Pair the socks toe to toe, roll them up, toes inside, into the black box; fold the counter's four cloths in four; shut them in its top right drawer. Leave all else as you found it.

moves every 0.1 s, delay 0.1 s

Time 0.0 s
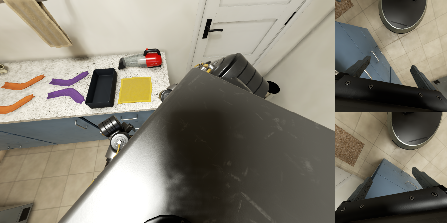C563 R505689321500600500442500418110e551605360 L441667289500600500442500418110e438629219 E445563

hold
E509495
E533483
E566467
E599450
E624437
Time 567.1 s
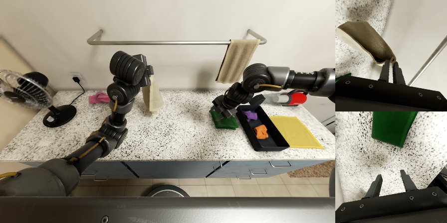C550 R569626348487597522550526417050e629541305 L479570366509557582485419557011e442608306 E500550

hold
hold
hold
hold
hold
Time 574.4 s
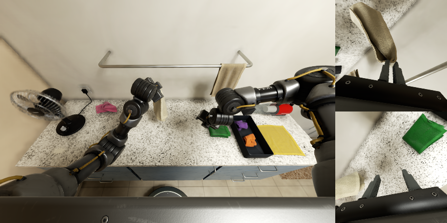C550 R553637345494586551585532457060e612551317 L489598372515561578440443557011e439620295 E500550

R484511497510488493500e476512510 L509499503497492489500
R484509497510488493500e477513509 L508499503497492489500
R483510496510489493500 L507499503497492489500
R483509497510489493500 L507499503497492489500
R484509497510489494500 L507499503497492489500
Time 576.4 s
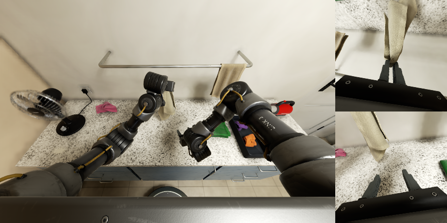C550 R527653339477552582596500527060e570571325 L501597378519564574403500524011e448614300 E500550

hold
hold
hold
hold
hold
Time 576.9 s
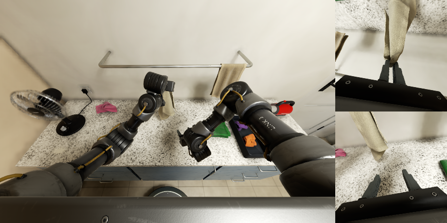C550 R527653339477552582596500527060e570571325 L501597378519564574403500525011e448614300 E500550

hold
hold
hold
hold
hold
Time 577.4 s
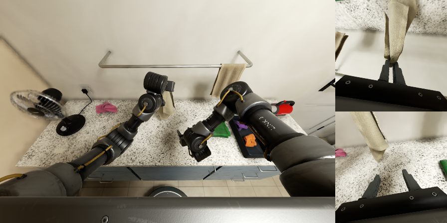C550 R527653339477552582596500527060e570571325 L501597378519564574403500525011e448614300 E500550

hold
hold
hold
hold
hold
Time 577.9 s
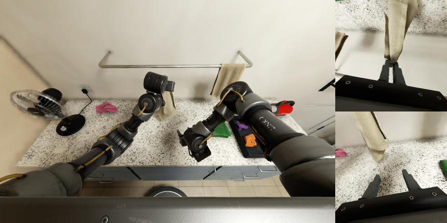C550 R527653339477552582596500527060e570571325 L501597378519564574403500525011e448614300 E500550

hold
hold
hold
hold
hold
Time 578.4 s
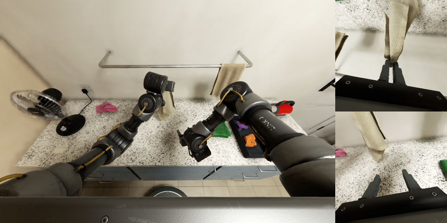C550 R527653339477552582596500527060e570571325 L501597378519564574403500525011e448614300 E500550

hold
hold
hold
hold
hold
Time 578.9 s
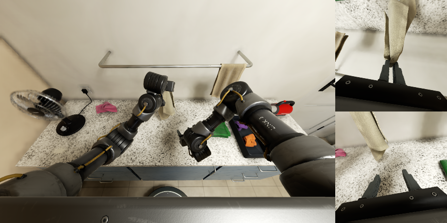C550 R527653339477552582596500527060e570571325 L501597378519564574403500525011e448614300 E500550

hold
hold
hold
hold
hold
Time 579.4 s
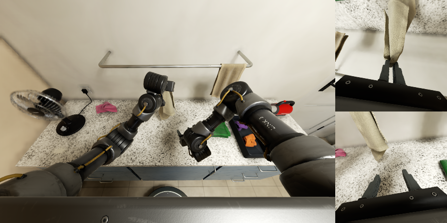C550 R527653339477552582596500527060e570571325 L501597378519564574403500525011e448614300 E500550

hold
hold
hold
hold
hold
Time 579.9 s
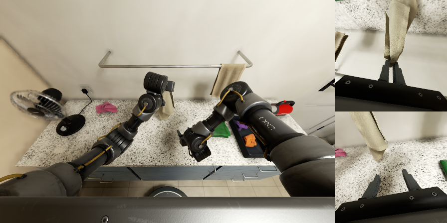C550 R527653339477552582596500527060e570571325 L501597378519564574403500525011e448614300 E500550

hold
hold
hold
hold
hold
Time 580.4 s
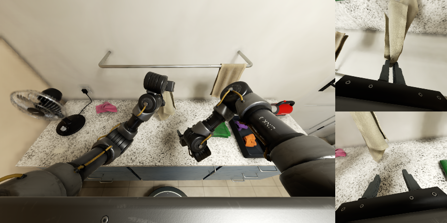C550 R527653339477552582596500527060e570571325 L501597378519564574403500525011e448614300 E500550

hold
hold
R500500500499500500492
R500499501497503503500
R499498501494506506500
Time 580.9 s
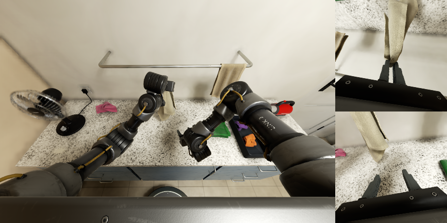C550 R527653339477553582596501527060e569570326 L501597378519564574403500525011e448614300 E500550

R500499501492507507492
R500498502492507507500e483471505
R499498502492507507492e486469504
R499498501492507508500
R500498501491507508494e502473502
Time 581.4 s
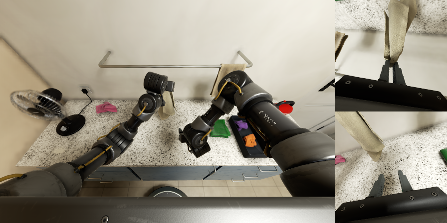C550 R527652340479560577598515514036e564559327 L501597378519564574403500525011e448614300 E500550

R500498501491507508500e516481501
R501498501491507508500e522487502
R500498501491507509500e529493500
R499498502490507510500e536497498
R499498502490507510500e537502497 Le499499501
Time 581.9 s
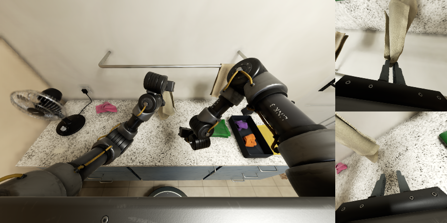C550 R526651341479569570595531498030e571551328 L501597378519564574403500525011e448614300 E500550

R499497502490508510500e538505496
R499497502491508510500e536509493
R500498502490508511500e537511491
R500497503490508511500e534511490
R500498503490508512500e534514488
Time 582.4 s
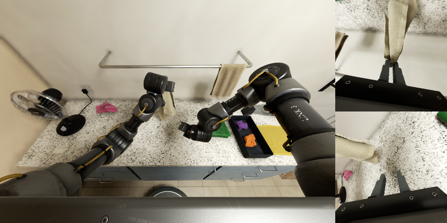C550 R526651343475576560586545477030e590554325 L501597378519564574403500525011e448614301 E500550

R500497503490508512500e532513488
R500498503490509513500
R500497504490509513500
R499497504490509513500
R499497504490509513500
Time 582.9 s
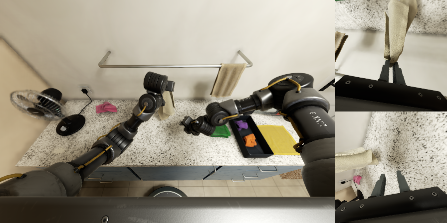C550 R526649344466580549569557455030e605559320 L501597378519564574403500525011e448614301 E500550

R499498504491509514500 L500500500
R500498504491509514500
R500497505491509514500
R500497506492509515500
R499497505493510515500
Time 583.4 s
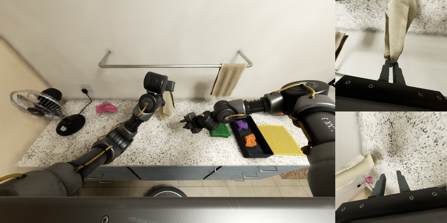C550 R526648347454578542545561435030e614562315 L501597378519564574403500525011e448614301 E500550

R500498505493510515500
R499497506493510515500e511510490
R500497506494510514500
R500497506495510514500
R500498507496510514500
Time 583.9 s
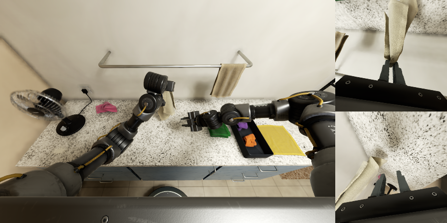C550 R525646350442570542515559421030e621568309 L501597378519564574403500525011e448614301 E500550

R499498506496510514500
R500497507497510513500
R500497507498510513500
R499497507498510513500
R499498507499510512500
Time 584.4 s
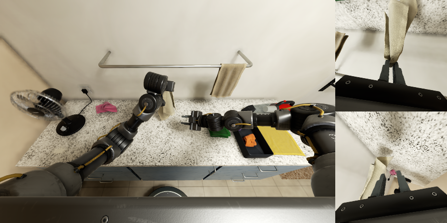C550 R525645354435558549485554417030e626576303 L501597378519564574403500525011e448614301 E500550

R499498507500510511500
R500498507500510511500e499515493
R500498507500510511500
R499498506500510510500
R499498506501510509500
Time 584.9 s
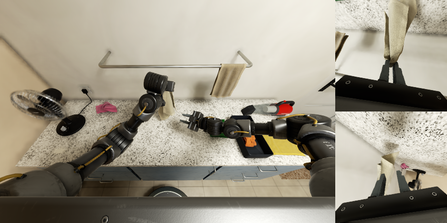C550 R525644358434545560459546421030e626585299 L501597378519564574403500525011e448614301 E500550

R500497507502510508500
R500498506502509508500
R499498506502509508500
R499498506502509507500
R500498506502509506500
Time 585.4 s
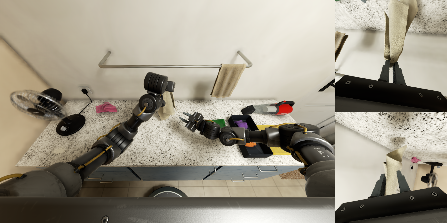C550 R525643361439533572440540431030e623594295 L501597378519564574403500525011e448614301 E500550

R500499506503509506500
R499498506503509506500
R499498506503509505500
R499498505503508505500e487514499
R500498505503508505500
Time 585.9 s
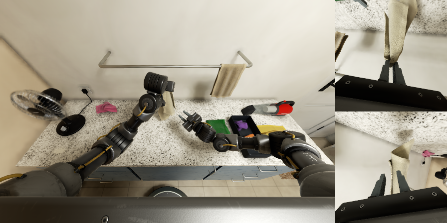C550 R525642365449524583426536444030e618603293 L501597378519564574403500525011e448614301 E500550

R500498506503508504500
R500499505503508504500
R499499503502505503500
hold
hold
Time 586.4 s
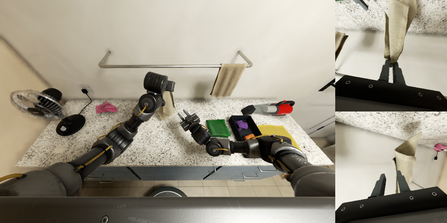C550 R525641367458517589417532455030e612609292 L501597378519564574403500525011e448614301 E500550

hold
R497501504
R494502508
R492503510
R492504512
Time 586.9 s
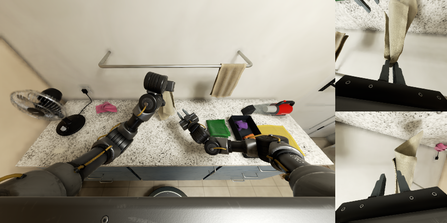C550 R523642369458516589416532455030e610610293 L501597378519564574403500525011e448614301 E500550

R491504513
R491504514
R492503515
R493503515
R494502515e489497509
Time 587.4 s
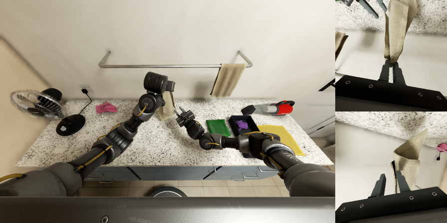C550 R519644377459516590416532456030e604611296 L501597378519564574403500525011e448614301 E500550

R494501514
R496501513
R497501510
R499500506
R501500502
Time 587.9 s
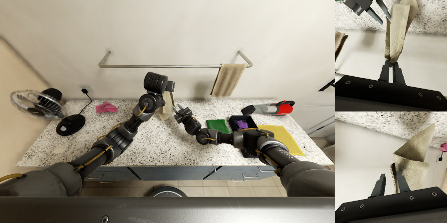C550 R516645384458516590416532455030e599610299 L501597378519564574403500525011e448614301 E500550

hold
hold
hold
hold
hold
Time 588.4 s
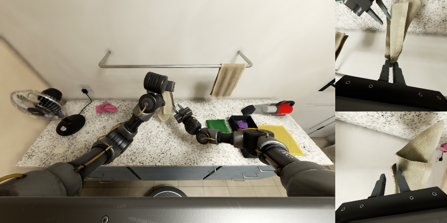C550 R516645384458516589416532455030e599609299 L501597378519564574403500525011e448614301 E500550

hold
hold
hold
hold
hold
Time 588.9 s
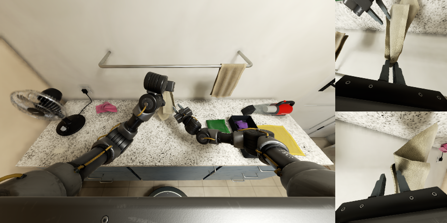C550 R516645384458516589416532455030e599609299 L501597378519564574403500525011e448614301 E500550

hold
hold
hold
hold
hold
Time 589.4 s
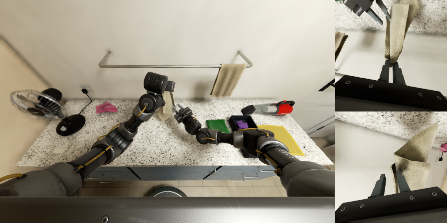C550 R516645384459516589416532455030e599609299 L501597378519564574403500525011e448614301 E500550

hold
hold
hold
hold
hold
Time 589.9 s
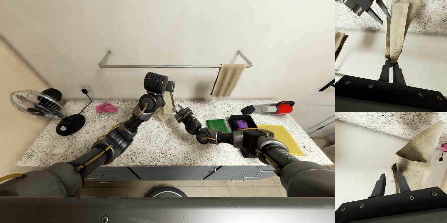C550 R516645384459516589416532455030e599609299 L501597378519564574403500525011e448614301 E500550

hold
R499500503
R499500505
R499499507
R500499508
R501499509
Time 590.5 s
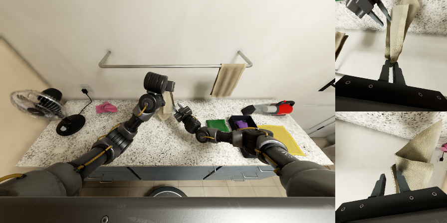C550 R516645386459516590416532455030e598609300 L501597378519564574403500525011e448614301 E500550

R501500508
R501500507
R501499506
hold
hold
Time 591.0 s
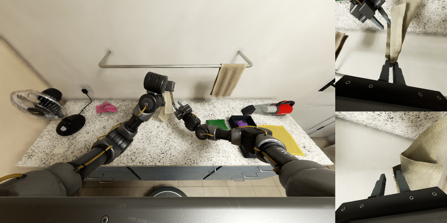C550 R517645390458516590416532455030e597608301 L501597378519564574403500525011e448614301 E500550

hold
hold
hold
hold
hold
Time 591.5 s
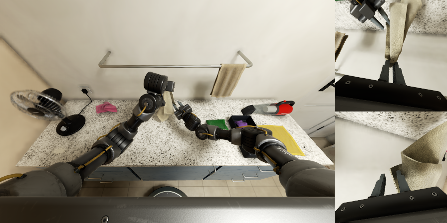C550 R517645390458516589416532455030e597608301 L501597378519564574403500525011e448614301 E500550

R500500500
hold
hold
hold
hold
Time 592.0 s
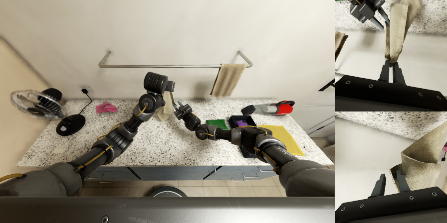C550 R517645390459516589416532455030e597608301 L501597378519564574403500525011e448614301 E500550

hold
hold
hold
hold
hold
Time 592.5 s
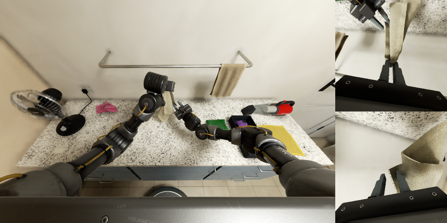C550 R517645390459516589416532455030e597608301 L501597378519564574403500525011e448614301 E500550

hold
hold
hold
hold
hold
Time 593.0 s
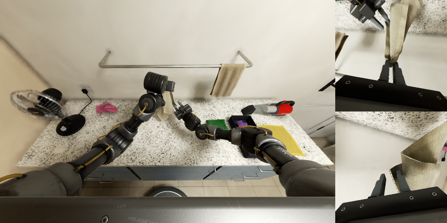C550 R517645390458516589416532455030e597608301 L501597378519564574403500525011e448614301 E500550

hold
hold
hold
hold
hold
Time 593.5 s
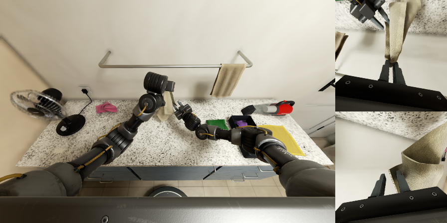C550 R517645390459516589416532455030e597608301 L501597378519564574403500525011e448614301 E500550

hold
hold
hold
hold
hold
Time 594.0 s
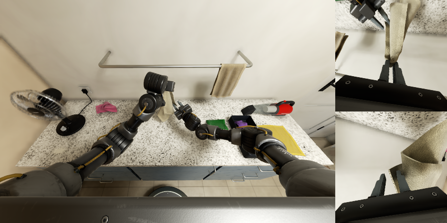C550 R517645390459516589416532455030e597608301 L501597378519564574403500525011e448614301 E500550

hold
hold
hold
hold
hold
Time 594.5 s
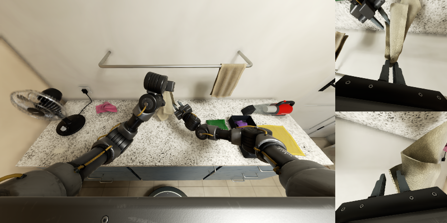C550 R517645390459516589416532455030e597608301 L501597378519564574403500525011e448614301 E500550

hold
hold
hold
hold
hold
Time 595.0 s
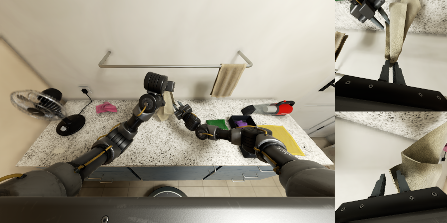C550 R517645390459516589416532455030e597608301 L501597378519564574403500525011e448614301 E500550

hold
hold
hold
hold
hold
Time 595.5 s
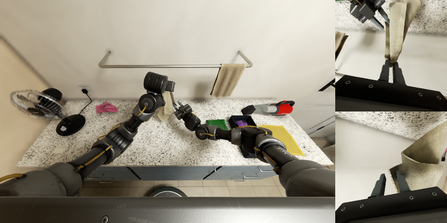C550 R517645390459516589416532455030e597608301 L501597378519564574403500525011e448614301 E500550

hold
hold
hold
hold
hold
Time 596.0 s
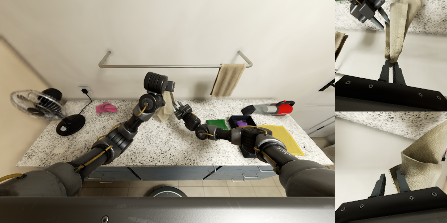C550 R517645390459516589416532455030e597608301 L501597378519564574403500525011e448614301 E500550

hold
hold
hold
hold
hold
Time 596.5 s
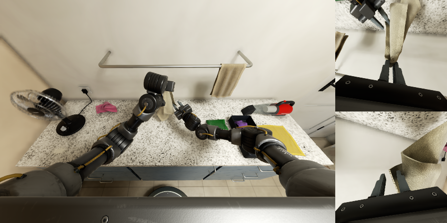C550 R517645390459516589416532455030e597608301 L501597378519564574403500525011e448614301 E500550

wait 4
R499500501499497500500
R499500501498493500500
R499500502496491500500
R499501502495489500500e511483508
R498501502495488500500
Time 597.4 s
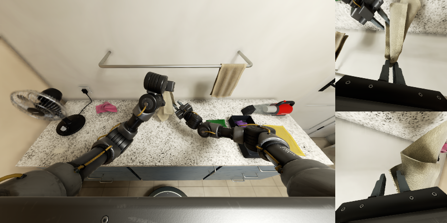C550 R516645391451519585420531448030e600606302 L501597378519564574403500525011e448614301 E500550

R498500502495487500500
R497501501495486500500
R499501501495486500500
R499500501495487500500
R499500501495489500500
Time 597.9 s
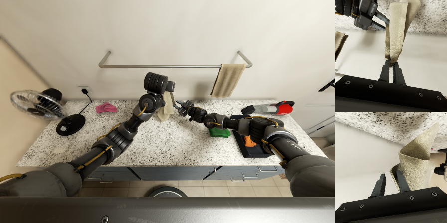C550 R515646392433526570435525428030e603598306 L501597378519564574403500525011e448614301 E500550

R499500501496490500500
R498500501497491500500
R499500500498494499500
hold
R500499500500500500500
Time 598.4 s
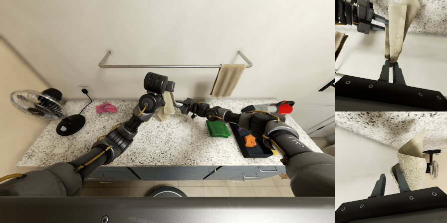C550 R515646392422530555449520417030e603593310 L501597378519564574403500525011e448614300 E500550

R500499500
hold
hold
hold
hold
hold
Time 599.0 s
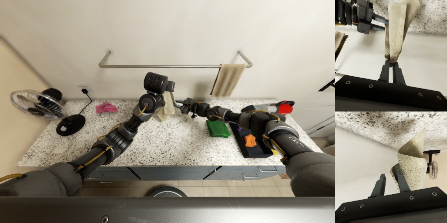C550 R515646392422530556448520417030e602593310 L501597378519564574403500525011e448614301 E500550

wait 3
R499500499500500500492
hold
R499500498
R498500497
R498501497500500500492
R498501498
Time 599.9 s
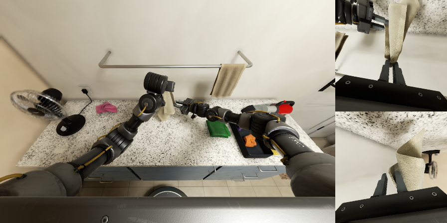C550 R514646391422530556448520417016e603593309 L501597378519564574403500525011e448614301 E500550

R498501498500500500494
R498500498
R499500498500500500497
hold
hold
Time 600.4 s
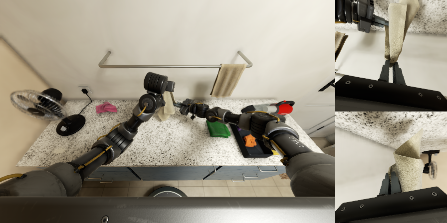C550 R513646390422530556448520417003e603594309 L501597378519564574403500525011e448614301 E500550

hold
R500500500500500500497
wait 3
R502498499500500498500 L497501500500502502500
R504497499499499495500 L495502500500505504500
R505496499499498494500 L494502499500506505500
R505496498499498494500 L494502499501506506500
